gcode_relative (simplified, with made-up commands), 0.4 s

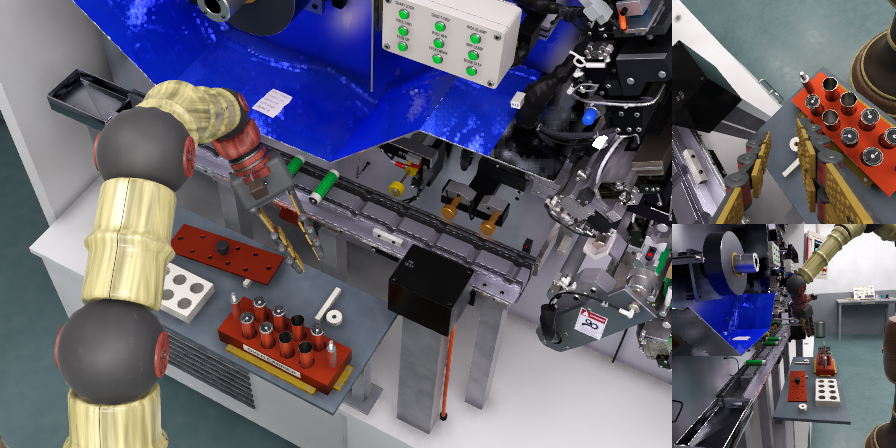R 553 285 196, 6 -59 -80, -88 35 -32, 28. Base. Camera -29 -457 1428, 42 47 -78, 73 -68 -2

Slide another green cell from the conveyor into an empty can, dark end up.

G91 G1 X36.8 Y41.0 Z24.6 A18.5 B-7.3 C-15.5 S28.3
